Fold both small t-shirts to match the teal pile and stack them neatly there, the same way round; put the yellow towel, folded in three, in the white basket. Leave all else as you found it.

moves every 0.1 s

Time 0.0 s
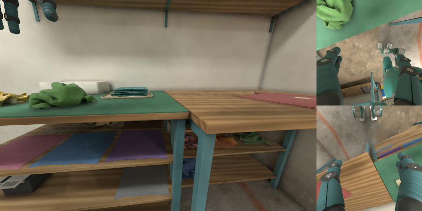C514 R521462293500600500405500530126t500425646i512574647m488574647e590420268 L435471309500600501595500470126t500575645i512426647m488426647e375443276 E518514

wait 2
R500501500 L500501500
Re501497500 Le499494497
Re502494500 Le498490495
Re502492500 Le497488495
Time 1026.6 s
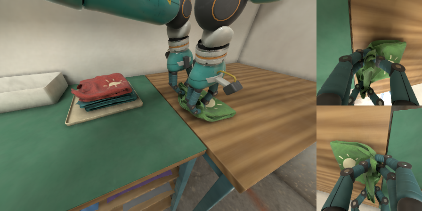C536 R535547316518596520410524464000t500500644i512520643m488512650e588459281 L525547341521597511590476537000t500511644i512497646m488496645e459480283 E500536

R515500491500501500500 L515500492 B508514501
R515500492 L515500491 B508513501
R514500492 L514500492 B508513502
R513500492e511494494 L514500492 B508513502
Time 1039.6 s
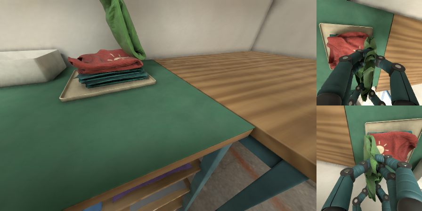C536 R473478342515596524412524459000t500500644i512520643m488512650e530431292 L462478366518597518588476541000t500511644i512497646m488496645e413445296 E500536

R490506495501500499500 L489507495
R490507495 L489508495
R490508495 L490507495501500499500
R491508495 L491508495
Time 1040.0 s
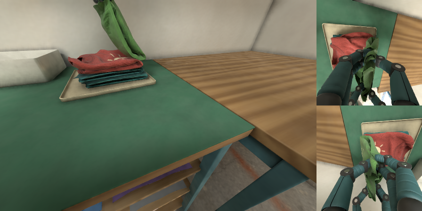C536 R469481340516596525412525460000t500500644i512520643m488512650e526433291 L458481364519596519588475541000t500511644i512497646m488496645e407447294 E500536

R491507495501500500500 L491508495
R490508495 L491508495
R491508496 L490508496
R491508496 L491508496
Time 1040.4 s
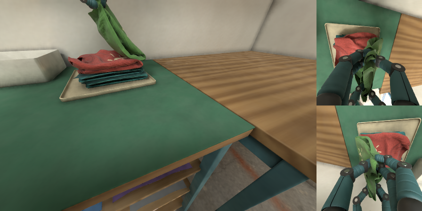C536 R465484338516595526412525460000t500500644i512520643m488512650e523434290 L454485362519596519588474541000t500511644i512497646m488496645e402449292 E500536

R491509495 L491508496
R491509495 L491508495501500500500
R491509496 L491509495
R492509496501500500500 L491510496
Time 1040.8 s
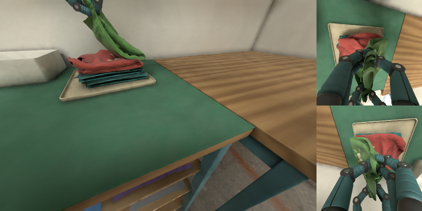C536 R461488336516595526412525460000t500500644i512520643m488512650e520437289 L450488360519596520588474541000t500511644i512497646m488496645e398451289 E500536

R492509496 L492509496
R492509496 L492509496
R492509496500500501500e495501497 L492509496500499501500
R492510496 L492510496
